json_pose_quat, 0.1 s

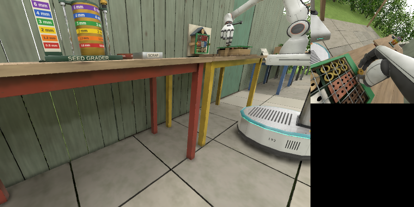R 524 97 920, -2 4 -100, -38 93 4, 27, tips 21 42 177, 33 91 178, 9 90 178, -14 57 94, -30 56 84. Base. Camera -27 1587 807, 70 -63 -33, -67 -74 -2
{"arm": {"position": [0.524, 0.097, 0.920], "rotation": [0.005, 0.192, -0.981, -0.020], "gripper": 0.027, "thumb": [0.021, 0.042, 0.177], "index": [0.033, 0.091, 0.178], "middle": [0.009, 0.090, 0.178], "ring": [-0.014, 0.057, 0.094], "little": [-0.030, 0.056, 0.084]}, "base": [0.000, 0.000, 0.000]}

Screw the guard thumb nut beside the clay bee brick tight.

{"arm": {"position": [0.525, 0.096, 0.919], "rotation": [0.005, 0.191, -0.981, -0.019], "gripper": 0.018, "thumb": [0.021, 0.047, 0.177], "index": [0.033, 0.085, 0.178], "middle": [0.009, 0.084, 0.178], "ring": [-0.014, 0.057, 0.093]}}
